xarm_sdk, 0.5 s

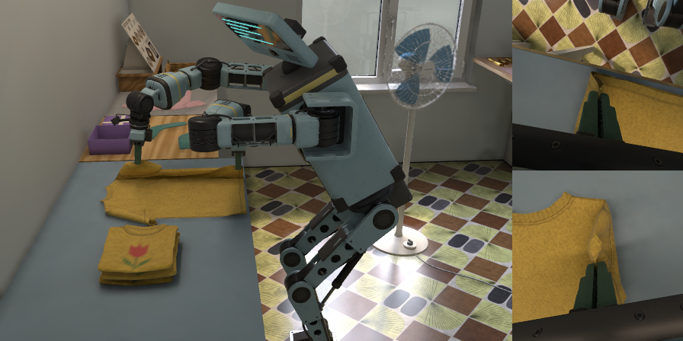R 658 -69 90, 12 3 -99, 1 -100 -3, 2. L 307 -59 65, 1 -17 -99, 2 99 -17, 3. Base. Camera 355 1797 853, -6 -92 -40, -100 6 0
right.set_servo_cartesian([657.9, -68.5, 89.8, -178.3, -6.6, 0.2])
right.set_gripper_position(18)
left.set_servo_cartesian([306.6, -58.7, 64.6, -170.1, 0.5, 179.0])
left.set_gripper_position(21)
base.move(0.0, 0.0, 0.0)

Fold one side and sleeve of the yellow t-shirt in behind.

right.set_servo_cartesian([658.0, -38.2, 73.8, -178.9, -8.4, 0.4])
right.set_gripper_position(0)
left.set_servo_cartesian([306.5, -37.5, 55.0, -166.2, 0.3, 179.1])
left.set_gripper_position(0)
